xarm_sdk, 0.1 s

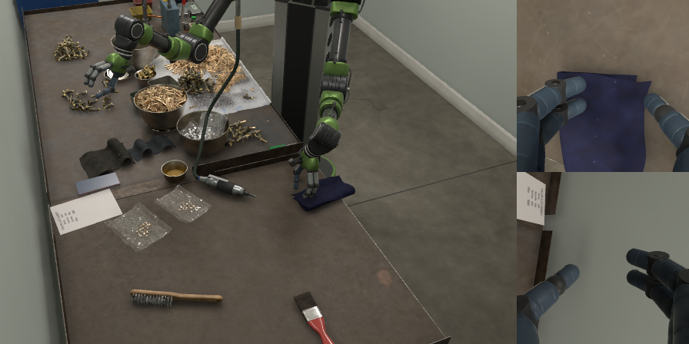R 827 -408 355, 89 -22 -39, 38 -9 92, 45, tips 0 -32 145, 12 31 146, -12 31 146. L 684 303 50, 33 4 -94, -60 -77 -24, 57, tips 0 50 147, 12 -25 148, -12 -24 148. Camera 2031 684 1286, -71 -29 -64, -40 92 2
right.set_servo_cartesian([826.5, -408.1, 354.6, 113.1, 0.2, 76.0])
right.set_gripper_position(306)
right.move_thumb(0.0, -31.7, 145.4)
right.move_index(11.5, 30.8, 146.4)
right.move_middle(-11.5, 30.8, 146.4)
left.set_servo_cartesian([683.6, 303.4, 49.9, -165.8, -13.4, -41.2])
left.set_gripper_position(385)
left.move_thumb(0.0, 50.1, 146.8)
left.move_index(11.5, -24.8, 147.6)
left.move_middle(-11.5, -23.6, 147.8)

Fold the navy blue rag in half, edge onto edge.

right.set_servo_cartesian([827.0, -407.6, 354.3, 113.1, 0.2, 76.0])
right.set_gripper_position(308)
right.move_thumb(0.0, -31.8, 145.4)
right.move_index(11.5, 30.5, 146.6)
right.move_middle(-11.5, 30.5, 146.6)
left.set_servo_cartesian([692.4, 314.8, 38.5, -173.6, -12.6, -38.0])
left.set_gripper_position(381)
left.move_thumb(0.0, 54.9, 146.1)
left.move_index(11.5, -18.8, 146.6)
left.move_middle(-11.5, -17.6, 146.8)
